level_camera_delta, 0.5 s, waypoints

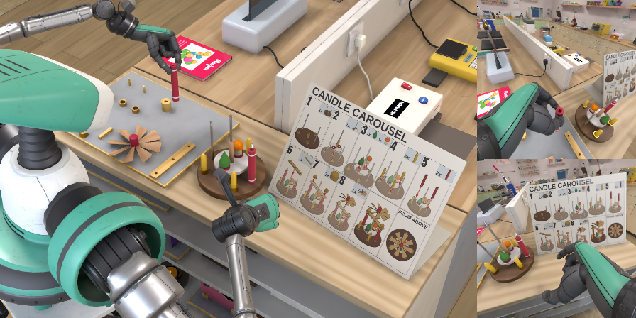R 19 1153 1093, -27 74 61, 91 -1 42, 51, tips 15 1 124, 15 92 126, 6 44 74, -10 40 66, -21 39 60. L -173 1041 1481, 40 76 -52, -78 -2 -63, 4, tips 15 -33 124, 16 -59 126, 7 -45 62, -10 -43 56, -22 -41 51. Base. Camera 1277, 0 68 74, 100 1 0

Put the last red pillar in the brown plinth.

R500500500500500500499t500500500i500500500m500500500r500499500l501500500 L596470389498533500496t503482494i503518493m500500500r500500500l501501501 B500500500
